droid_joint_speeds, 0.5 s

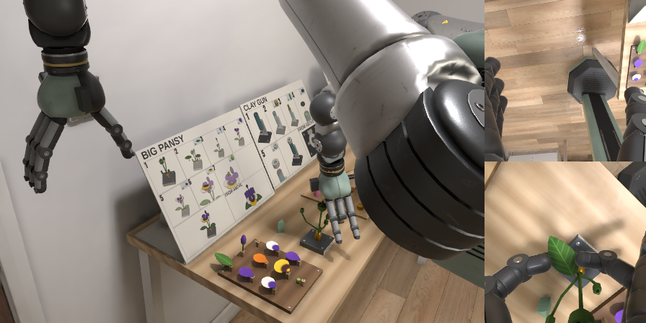R joints 95 31 -125 107 -70 -6 17, 449 -239 80, -5 -22 -97, -84 54 -7, 22, tips 0 -22 129, 23 89 140, 0 17 130, -23 89 140. L joints 121 -23 110 89 84 29 -63, 562 341 379, 0 0 -100, 0 -100 0, 126, tips 0 76 145, 23 -74 147, 0 -74 147, -23 -74 147. Torso joints 815. Base. Camera -13 533 667, 65 -61 -45, -67 -74 3

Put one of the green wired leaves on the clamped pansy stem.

[-0.01, 0.00, 0.00, -0.01, 0.01, -0.01, 0.00, 0.81, 0.000, -0.007, 0.003, 0.000, -0.007, 0.008, 0.000, 0.009, 0.003, 0.000, -0.007, 0.008, 0.00, 0.00, 0.00, 0.00, 0.00, 0.00, 0.00, 0.00, 0.000, 0.000, 0.000, 0.000, 0.000, 0.000, 0.000, 0.000, 0.000, 0.000, 0.000, 0.000, 0.000, 0.000, 0.000, 0.000]
